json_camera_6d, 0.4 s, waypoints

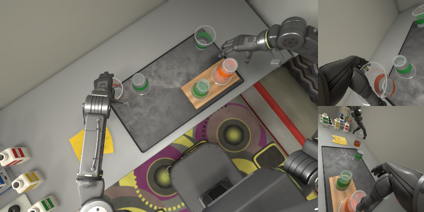R 269 -170 798, -8 32 94, -94 -33 3, 81, tips 12 -10 104, 18 88 104, 3 88 106, -11 88 102, -23 85 87. L -176 -66 843, 3 15 99, 15 98 -16, 81, tips 13 16 100, 18 -90 103, 3 -82 105, -10 -81 102, -23 -81 89. Base. Camera 1025, -2 -16 -99
{"right": {"position": [0.269, -0.170, 0.798], "rotation": [-0.320, 0.889, -0.329, -0.944, -0.327, 0.034], "gripper": 0.081, "thumb": [0.012, -0.010, 0.104], "index": [0.018, 0.088, 0.104], "middle": [0.003, 0.088, 0.106], "ring": [-0.011, 0.088, 0.102], "little": [-0.023, 0.085, 0.087]}, "left": {"position": [-0.176, -0.066, 0.843], "rotation": [0.988, -0.153, -0.001, 0.151, 0.976, -0.156], "gripper": 0.081, "thumb": [0.013, 0.016, 0.100], "index": [0.018, -0.090, 0.103], "middle": [0.003, -0.082, 0.105], "ring": [-0.010, -0.081, 0.102], "little": [-0.023, -0.081, 0.089]}, "base": [0.000, 0.000, 0.000]}

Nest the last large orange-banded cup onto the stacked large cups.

{"right": {"position": [0.248, -0.168, 0.772], "rotation": [-0.409, 0.710, -0.574, -0.877, -0.479, 0.032], "gripper": 0.081, "thumb": [0.013, -0.010, 0.103], "index": [0.018, 0.088, 0.104], "middle": [0.003, 0.088, 0.106], "ring": [-0.011, 0.088, 0.102], "little": [-0.024, 0.087, 0.086]}, "left": {"position": [-0.157, -0.073, 0.787], "rotation": [0.955, -0.167, -0.246, 0.158, 0.986, -0.055], "gripper": 0.081, "thumb": [0.013, 0.015, 0.100], "index": [0.018, -0.089, 0.104], "middle": [0.003, -0.080, 0.105], "ring": [-0.010, -0.081, 0.102], "little": [-0.023, -0.082, 0.089]}, "base": [0.000, 0.000, 0.000]}
